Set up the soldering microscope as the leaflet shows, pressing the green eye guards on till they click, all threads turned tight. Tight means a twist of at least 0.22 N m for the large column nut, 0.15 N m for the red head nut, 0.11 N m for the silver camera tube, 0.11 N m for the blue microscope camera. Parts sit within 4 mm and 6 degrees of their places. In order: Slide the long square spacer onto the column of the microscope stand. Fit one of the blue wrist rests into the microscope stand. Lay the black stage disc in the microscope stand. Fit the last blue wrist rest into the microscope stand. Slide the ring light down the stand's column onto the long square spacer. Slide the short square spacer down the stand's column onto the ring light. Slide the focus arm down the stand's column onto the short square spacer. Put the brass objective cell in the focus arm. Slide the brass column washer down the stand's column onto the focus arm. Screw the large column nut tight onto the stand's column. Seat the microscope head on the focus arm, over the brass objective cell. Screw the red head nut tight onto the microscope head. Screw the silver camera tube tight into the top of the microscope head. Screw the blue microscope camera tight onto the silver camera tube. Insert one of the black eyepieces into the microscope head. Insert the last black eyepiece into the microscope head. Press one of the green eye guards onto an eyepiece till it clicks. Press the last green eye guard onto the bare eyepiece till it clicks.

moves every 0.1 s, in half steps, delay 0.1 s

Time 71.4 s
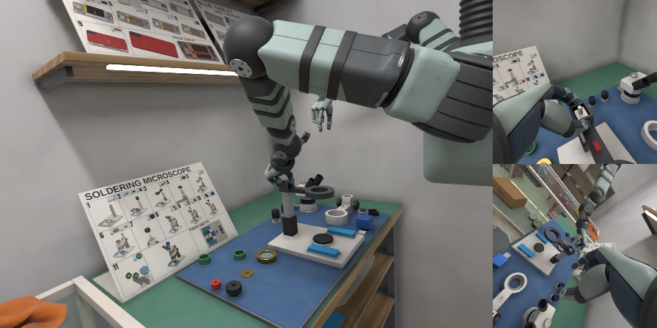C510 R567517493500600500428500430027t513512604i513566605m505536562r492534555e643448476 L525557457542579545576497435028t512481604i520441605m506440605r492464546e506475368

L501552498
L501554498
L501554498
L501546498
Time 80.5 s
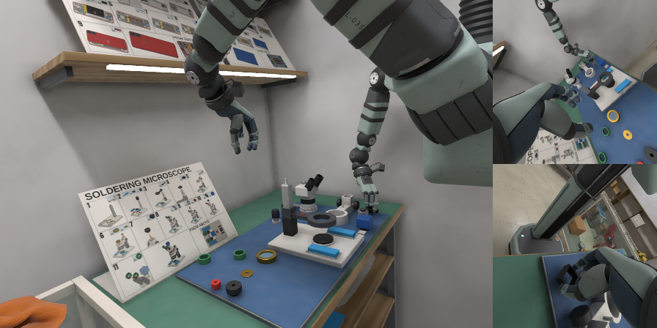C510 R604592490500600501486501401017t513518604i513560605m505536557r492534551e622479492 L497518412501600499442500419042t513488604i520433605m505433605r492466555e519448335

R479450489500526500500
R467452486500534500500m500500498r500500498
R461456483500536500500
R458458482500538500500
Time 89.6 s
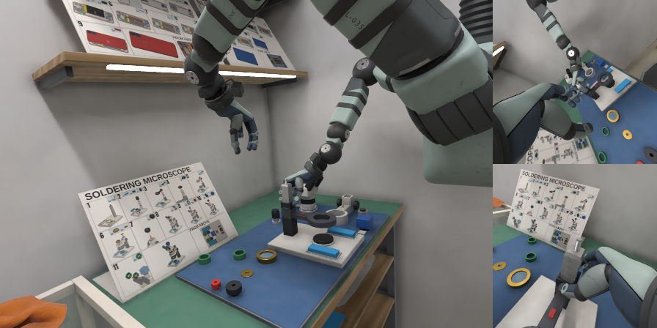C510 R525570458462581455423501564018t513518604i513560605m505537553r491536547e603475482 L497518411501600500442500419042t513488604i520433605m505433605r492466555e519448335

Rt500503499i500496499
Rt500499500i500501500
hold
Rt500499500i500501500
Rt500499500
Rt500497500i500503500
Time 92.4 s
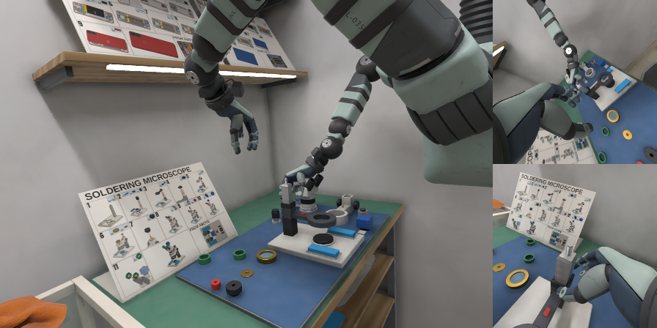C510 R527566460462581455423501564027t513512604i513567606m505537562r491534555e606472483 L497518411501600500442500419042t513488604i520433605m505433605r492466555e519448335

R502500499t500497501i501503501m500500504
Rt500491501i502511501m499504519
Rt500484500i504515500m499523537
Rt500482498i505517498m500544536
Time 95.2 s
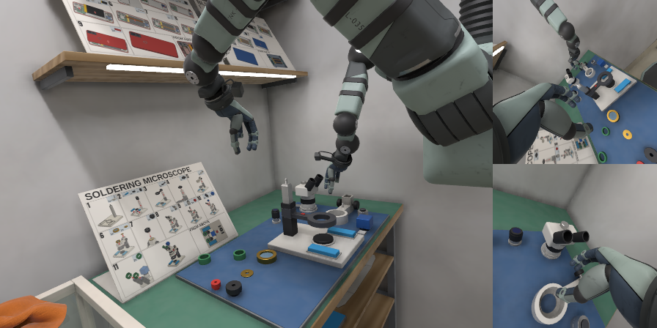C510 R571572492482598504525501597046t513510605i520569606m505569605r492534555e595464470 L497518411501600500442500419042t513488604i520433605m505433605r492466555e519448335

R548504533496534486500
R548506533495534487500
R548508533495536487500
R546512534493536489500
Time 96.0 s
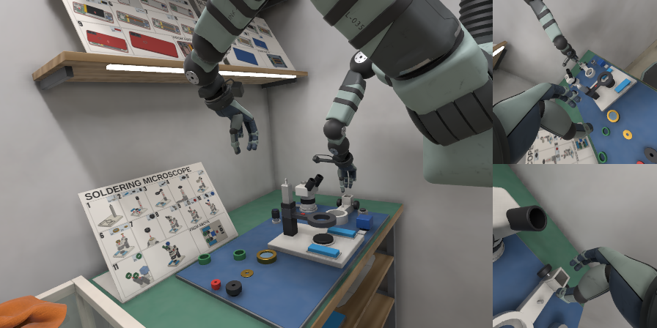C510 R587579504498600500564501577046t513510605i520569606m505569605r492534555e599472478 L497518412501600500442500419042t513488604i520433605m505433605r492466555e519448335

hold
R501498498500500500500
R501498498
hold
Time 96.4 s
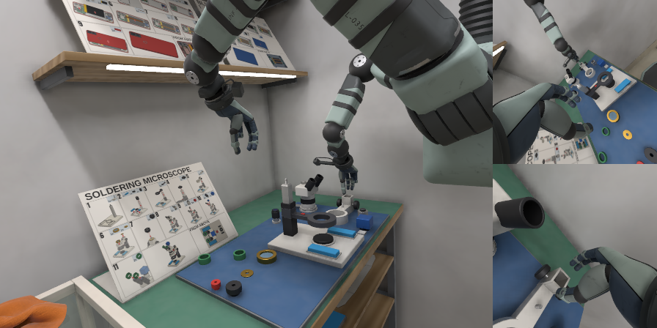C510 R588579505499600500565501576046t513510605i520569606m505569605r492534555e599472478 L497518411501600500442500419042t513488604i520433605m505433605r492466555e519448335

hold
hold
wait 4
R502512499
R502524499
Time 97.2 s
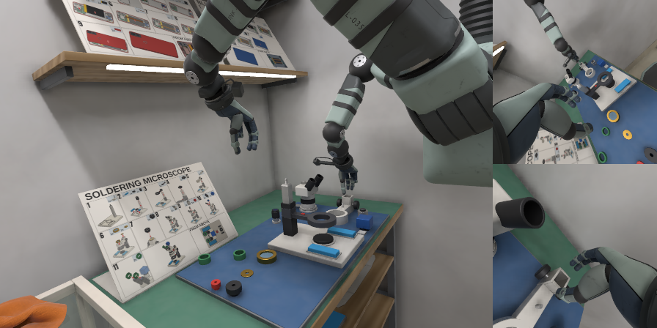C510 R587580505499600500564501576046t513510605i520569606m505569605r492534555e598473478 L497518411501600500442500419042t513488604i520433605m505433605r492466555e519448335

R502530499500502500500
R502530499
R502524499
R502518499
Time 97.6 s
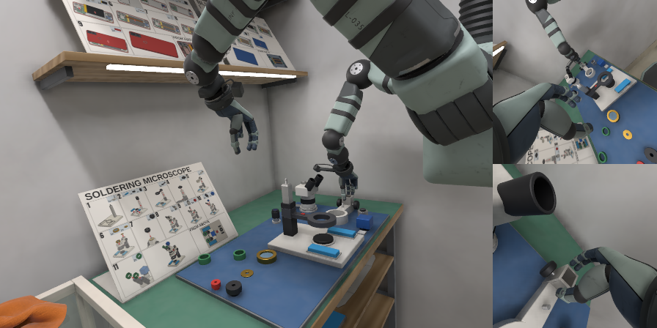C510 R587587505499600500565501576046t513510605i520569606m505569605r492534555e596478479 L497518412501600499442500419042t513488604i520433605m505433605r492466555e519448335

hold
hold
hold
Rt500503500i500497500m500497500
Rt500505500i500495500m500495500
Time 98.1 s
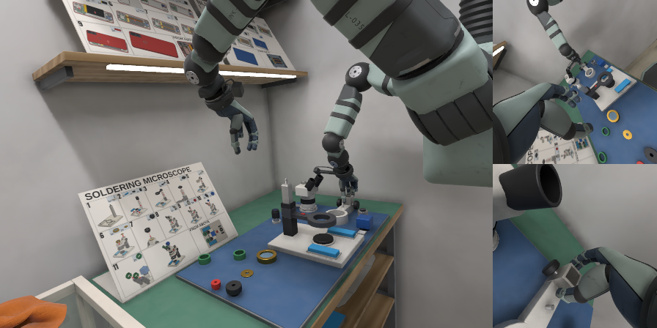C510 R588588504499600500565501576045t513511605i520568606m505568605r492534555e596479479 L497518411501600500442500419042t513488604i520433605m505433605r492466555e519448335

Ri500495500m500495500
Rt500505500i500494500m500495500
Rt500505500i500494500m500495500
Ri500494500m500495500
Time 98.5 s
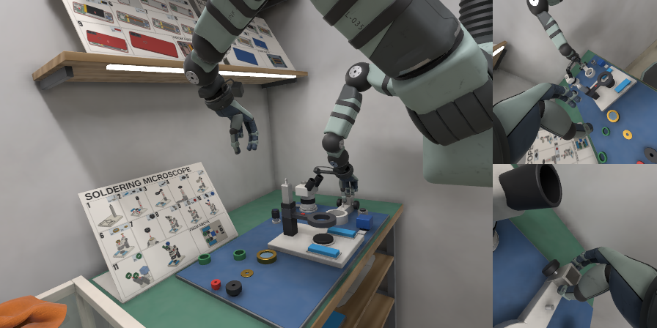C510 R588588505499600500565501576032t513516605i520561606m505562605r492534555e596479479 L497518411501600500442500419042t513488604i520433605m505433605r492466555e519448335

Rt499500500i500499500m500498500
Rt501515496i499492498m500494498r500500499
Rt502529490i498485495m499488495r500500497
Rt504539483i497480493m499483493
Rm499483493r500500498
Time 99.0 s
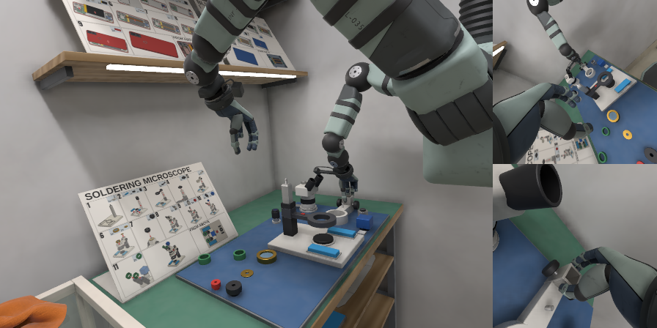C510 R587588504499600500565501576028t512519604i519559605m505560605r492534553e596479479 L497518411501600499442500419042t513488604i520433605m505433605r492466555e519448335

Ri498479493m500482493r500500498
Rr500500498
Rr500500498
hold
Rr500500498
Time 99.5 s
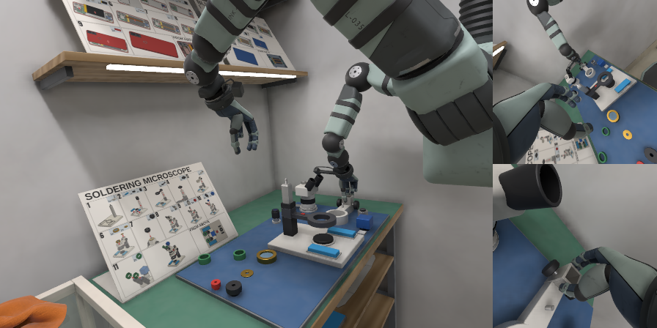C510 R588588505499600500565501576027t513519604i521559605m507560605r492534550e596479479 L497518411501600500442500419042t513488604i520433605m505433605r492466555e519448335

hold
R504492499
R504480499t505537483r500501498
R499462498500496500500
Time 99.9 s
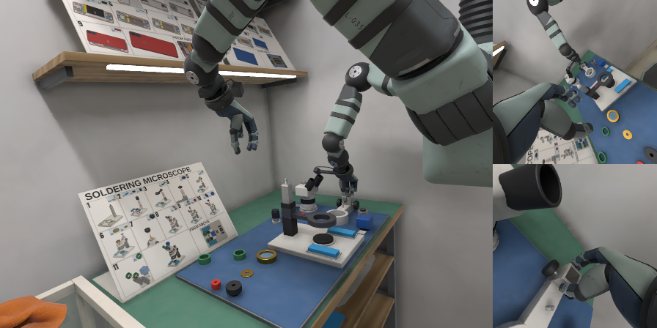C510 R588587505499600500565501576028t513519605i521559605m507560605r492534549e596478479 L497518412501600499442500419042t513488604i520433605m505433605r492466555e519448335

R494442493500492500500
R484432486501482502500
R471430476501472502500r500501499
R460438467500464500500
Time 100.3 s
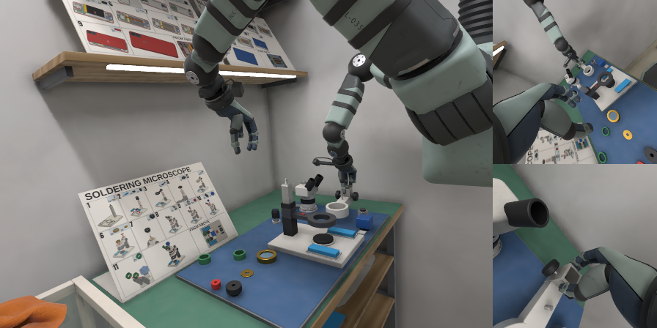C510 R585576503499600501557500582028t513519605i521559605m507559605r492535547e598467475 L497518412501600499442500419042t513488604i520433605m505433605r492466555e519448335

R455446462498462501500
R451452461498462501500
R449454462498462501500
R450454459498462501500
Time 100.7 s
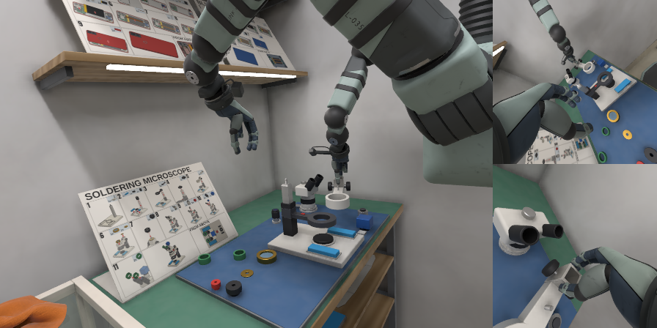C510 R575565495500600501532500595028t513519605i521559605m507559605r492536546e598458467 L497518411501600499442500419042t513488604i520433605m505433605r492466555e519448335

R450456459499462502500
R450456459499462502500e507476478
R448456460498462501500
R448456460498464501500
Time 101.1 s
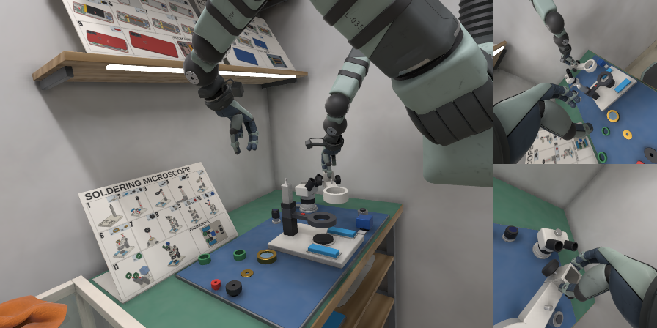C510 R562555485499600500500500600028t513519605i521559605m507559605r492536546e599451460 L497518411501600500442500419042t513488604i520433605m505433605r492466555e519448335

R448456460498464501500
R450458459498462501500
R450458459498462501500
R450456459498462501500t505538482m498482493
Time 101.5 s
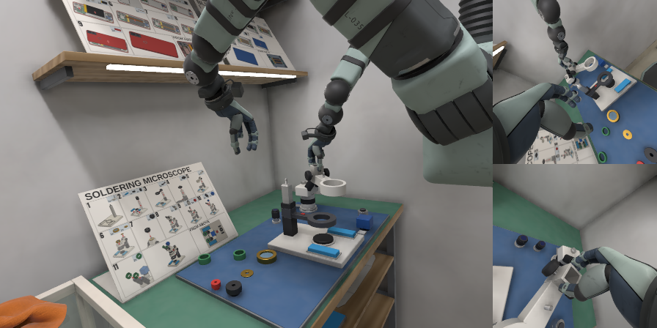C510 R550546476499600500473500596028t513519605i521559605m507559605r492536546e601446455 L497518411501600500442500419042t513488604i520433605m505433605r492466555e519448335

R449456462498462501500
R449458462498462501500
R448458460498462501500
R448460458498462501500
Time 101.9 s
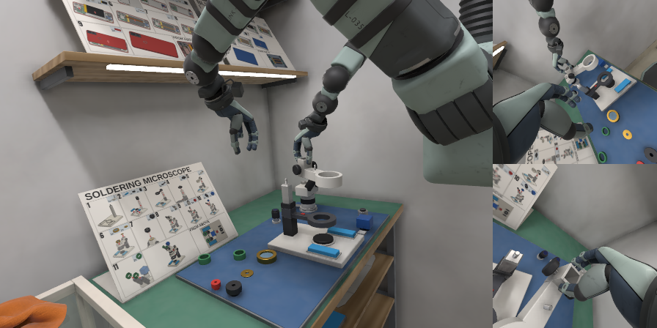C510 R540539469499600500449500586028t514519605i520559605m506559605r492536546e603443452 L497518411501600500442500419042t513488604i520433605m505433605r492466555e519448335

R448462458498462501500
R450476459498466499500
R456498464498470499500
R469520475498478501500
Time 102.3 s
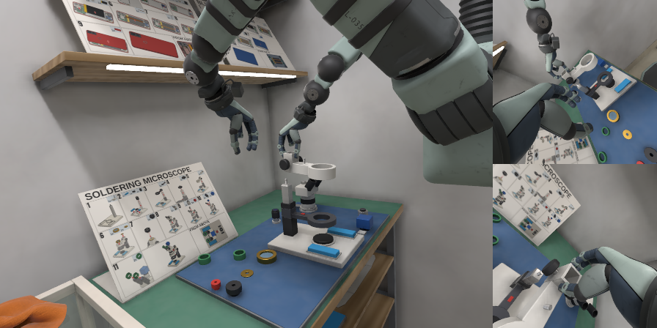C510 R528533460499600499428500570028t514519605i520559605m506559605r492536546e602443450 L497518411501600500442500419042t513488604i520433605m505433605r492466555e519448335

R487532489500488500500
R499528498
hold
R506498498
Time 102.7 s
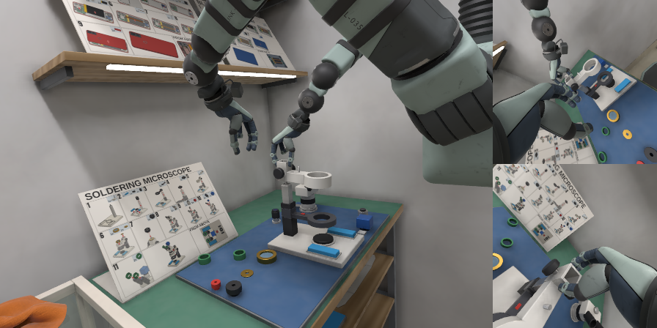C510 R524539457499600500423500564028t514518605i520559605m506559605r492536546e598446450 L497519411501600499442500419042t513488604i520433605m505433605r492466555e519448335

hold
R504496499498500499500
hold
hold
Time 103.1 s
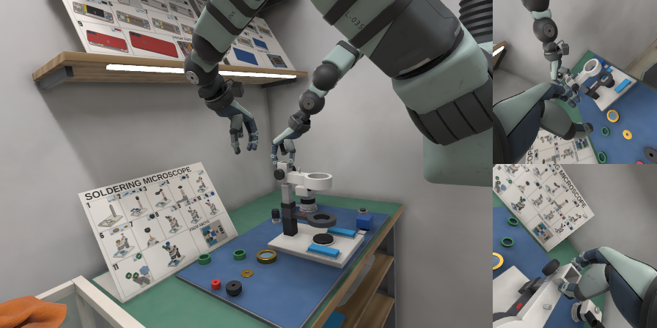C510 R525539457499600499423500564028t514518605i520559605m506559605r492536546e598446451 L497518411501600500442500419042t513488604i520433605m505433605r492466555e519448335

hold
hold
R506494500
hold
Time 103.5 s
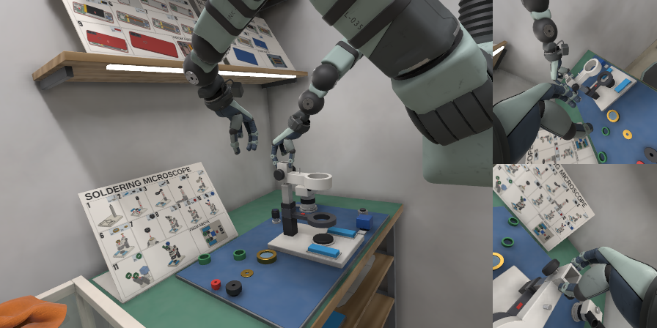C510 R525539457499600499423500564028t514518605i520559605m506559605r492536546e598446451 L497518411501600500442500419042t513488604i520433605m505433605r492466555e519448335

hold
hold
hold
hold
hold
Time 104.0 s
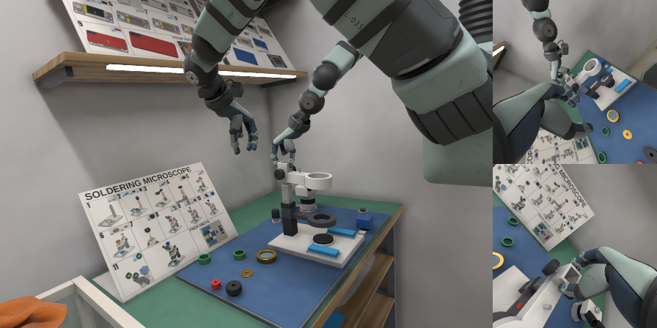C510 R525539457499600499423500564028t514518605i520559605m506559605r492536546e598446451 L497518411501600500442500419042t513488604i520433605m505433605r492466555e519448335

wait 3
R502498499497500497500
R502502499494500493500
R502504501494498491500
R502504501496498493500
R502504501497500495500
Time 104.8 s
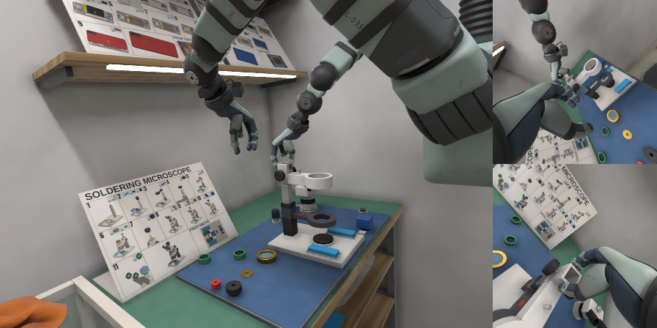C510 R525541457504600496423505563028t514518605i520559605m506559605r492536546e597447452 L497518411501600500442500419042t513488604i520433605m505433605r492466555e519448335

R504506499
R504506499
R504506499
R504504501
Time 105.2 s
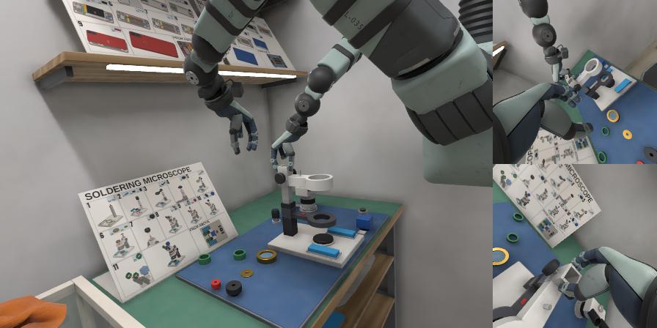C510 R525543457505600495423507563028t514518605i520559605m506559605r492536546e596448452 L497518411501600500442500419042t513488604i520433605m505433605r492466555e519448335

R504504501
R504506499
R504506499
R504502499t503538482m499483493
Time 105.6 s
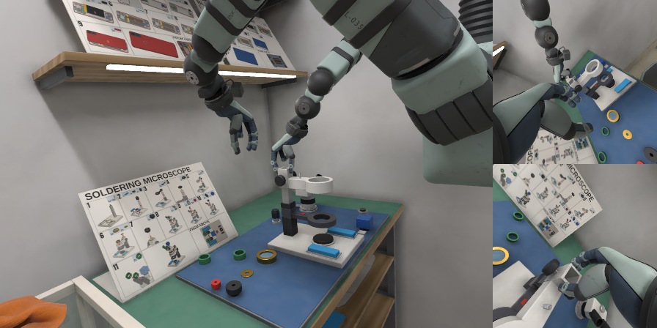C510 R525545457505600496423507563028t514518605i520559605m506559605r492536546e595449452 L497518411501600500442500419042t513488604i520433605m505433605r492466555e519448335

R504498499
hold
hold
R504506499
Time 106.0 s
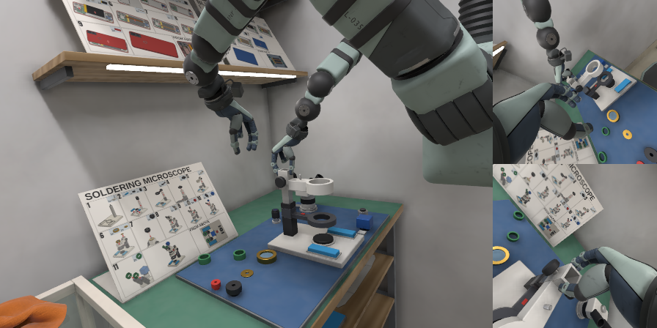C510 R525545457505600496423507563028t513519605i520559605m506559605r492536546e595449452 L497518411501600500442500419042t513488604i520433605m505433605r492466555e519448335

R504518499
R504532501
R504540501
R504536501
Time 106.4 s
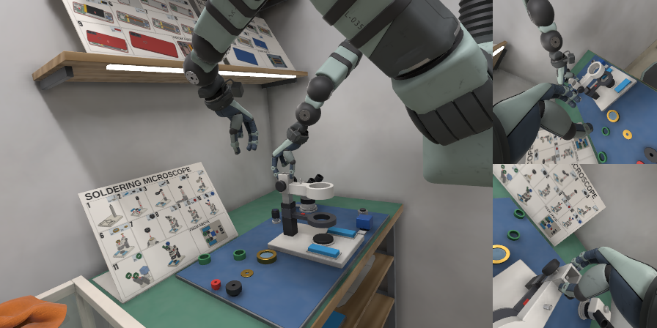C510 R525552457505600495423507563028t514519605i520559605m506559605r492536546e592453453 L497518411501600500442500419042t513488604i520433605m505433605r492466555e519448335

R504526499
R504512499
hold
hold
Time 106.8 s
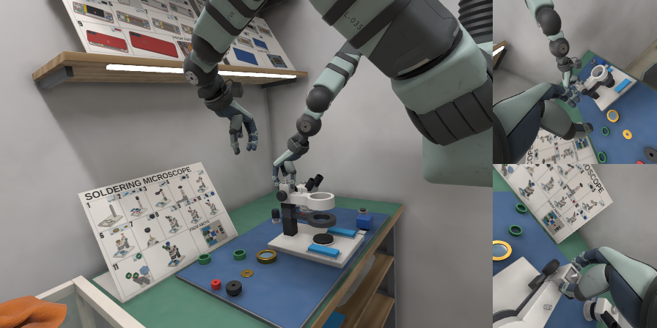C510 R525556457505600495423507563028t513519605i520559605m506559605r492536546e590455454 L497519411501600500442500419042t513488604i520433605m505433605r492466555e519448335

hold
R504498501500500500500t501521494i499490498m499491497
Rt500499500i500499500m500499500
Ri500501500m500501500
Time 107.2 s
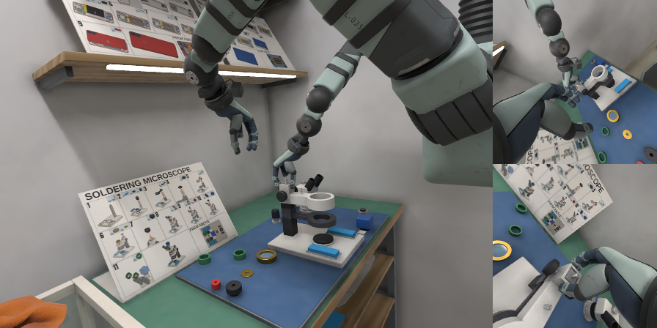C510 R525556457504600496423506563029t514517605i521559606m506559605r492536546e590456454 L497518411501600500442500419042t513488604i520433605m505433605r492466555e519448335

hold
Rt500501500i500501500m500501500
Rt500500499i500501500m500501500
Rt500496500i500504500m500504500
Rt499492499i499509499m500509499r500499504
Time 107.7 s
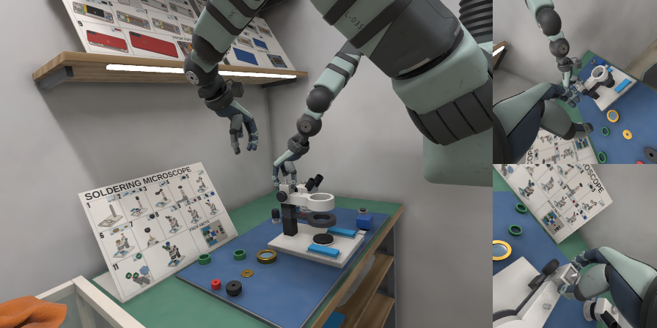C510 R525556457505600496423507563033t514516605i521562606m506562605r492536546e590455454 L497518411501600500442500419042t513488604i520433605m505433605r492466555e519448335

Rt499495500i499506500m500507500r500498505
Rt499498500i499502500m499503500r500498506
Rt500501500i500498500m499499500r500499505
Rt500502500m500498500r500500504
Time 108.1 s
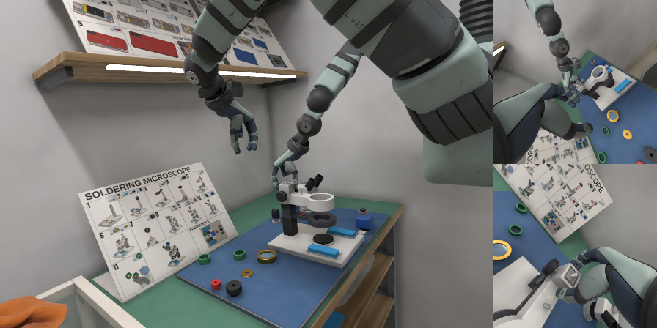C510 R525556457505600495423507563045t513510604i520568605m505569605r492534552e590455454 L497518411501600500442500419042t513488604i520433605m505433605r492466555e519448335

Ri500499500
hold
hold
R502482499 L506502509500494500500t500504500i500497500m500496500
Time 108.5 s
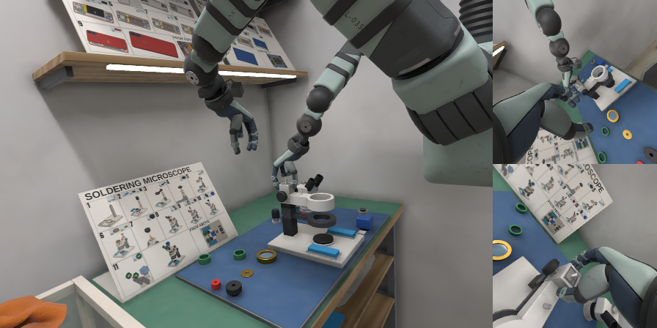C510 R525556457505600495423507563042t513512604i520567605m506567605r492534555e590455454 L497519412501600500442500418043t513488604i520433605m505433605r492466555e519448335

R502462501501498502500e518486506 L508510516500486500500t500507500i500493500m500493500e490510503
R506450507501488502500 L512544522500476500500t500510500i500491500m500490500
R513446511500478500500 L513578526500468500500t500511500i500490500m500489500
R522450519501470502500 L514596529500464500500
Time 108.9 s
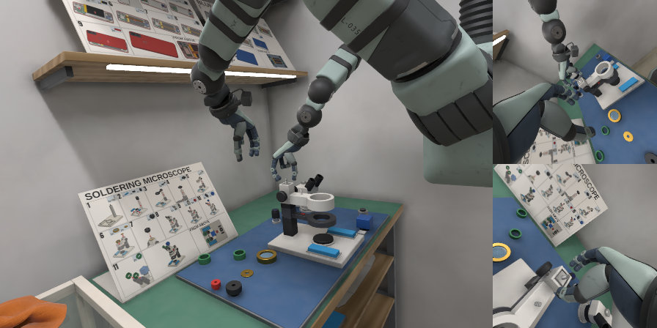C510 R526547459505600496418506557042t513512604i520567605m506567605r492534555e597450456 L499528416501600499456500410062t513498604i520423606m505423606r492466555e516451336

R531458523501464502500 L514598529500462500500
R538464527501462502500 L513598528501462502500
R541468531501462502500 L513598526501462502500
R543472530499462502500 L513598526501462502500
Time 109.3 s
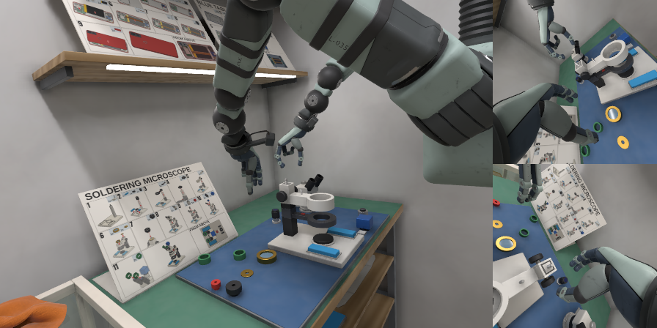C510 R532539465504600499405504532042t513512604i520567605m506567605r492534555e611446464 L501550422501600499483499401070t513502604i520420605m505419605r492466555e510458344

R545474530498462501500 L513598526502462501500
R543476532500460500500 L511598526502464499500
R543478532501460502500 L510598524500464500500
R545478530501462502500 L508598523501462502500
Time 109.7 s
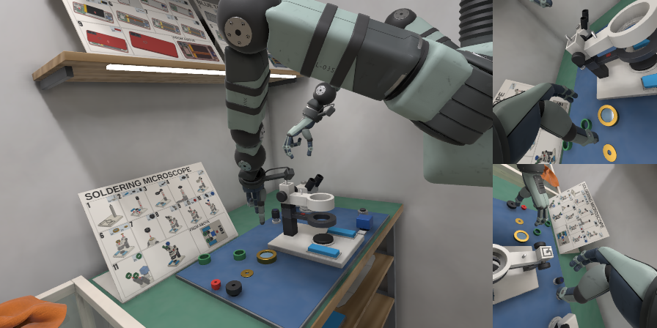C510 R542534472503600500400503504042t513512604i520567605m506567605r492534555e627447472 L503572427501600499511499401070t513502604i520420605m505419605r492466555e505469357

R545478530501462502500 L509594520501464502500e486572559
R545478530500462500500 L507580513501472502500e489570544
R543478530500462500500 L503562505501482502500e494554533
R543474530499462502500 L500534500502490499500
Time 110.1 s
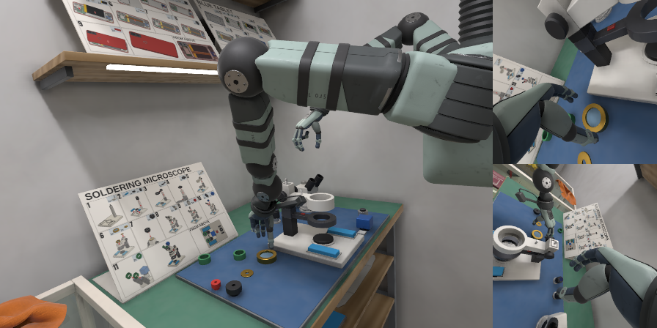C510 R551529480502600501403502475042t513512604i520567605m506567605r492534555e638449476 L504589430500600499532499405070t513502604i520420605m505419605r492466555e503483367

R543474530499462502500 L501512498
R541474531500462500500
R541474531500462500500
R539472531498462501500
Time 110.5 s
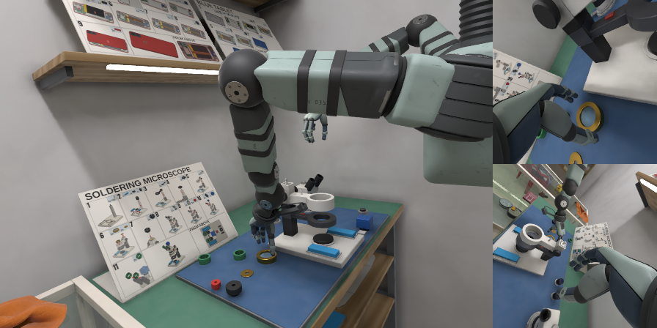C510 R560524487501600501414501449042t513512604i520567605m506567605r492534555e644450477 L505591430501600500533499406070t513502604i520420605m505419605r492466555e503484367

R535472530498464501500
R532474529500472500500
R527478524500480500500
R516484512
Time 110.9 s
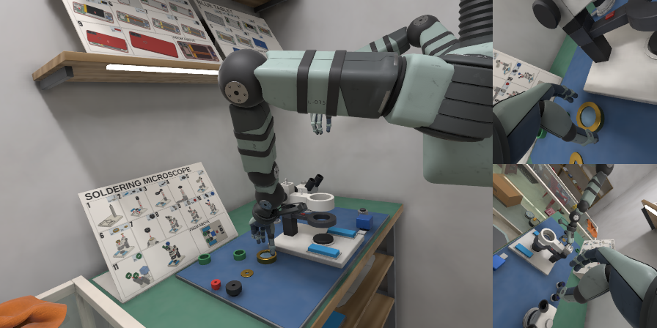C510 R567518494500600500427500432042t513512604i520567605m506567605r492534555e645450477 L504591430501600500533499406070t513502604i520420605m505419605r492466555e503484367

hold
hold
hold
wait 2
R498500494 L500498500
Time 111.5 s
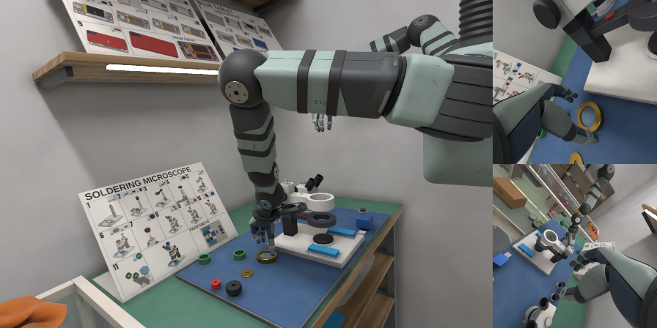C510 R567518494500600500428500431042t513512604i520567605m506567605r492534555e645450477 L504591430501600500533499406070t513502604i520420605m505419605r492466555e503484367

hold
L499498498
hold
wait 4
L501512496
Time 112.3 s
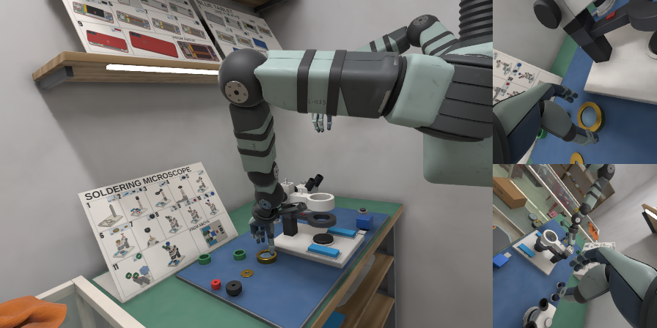C510 R567518494500600500428500431042t513512604i520567605m506567605r492534555e645450477 L504591431501600500533499406070t513502604i520420605m505419605r492466555e503484367

L501526496499500502500
L501528496
L499522498
L499512498
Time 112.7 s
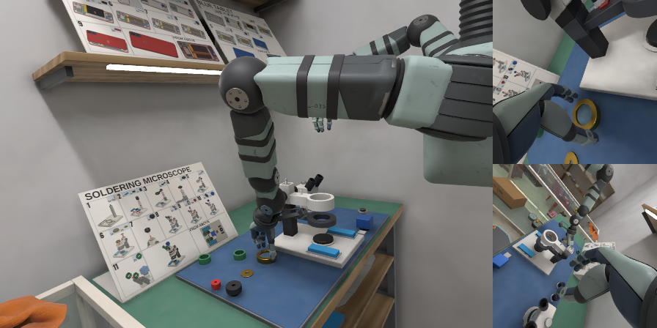C510 R567518494500600500428500431042t513512604i520567605m506567605r492534555e645450477 L504596430500600499533499406070t513502604i520420605m505419605r492466555e502488369

hold
hold
Lt500497500i500501500m500501500
Lt500494500i500504500m500505500
Lt500494500i500504500
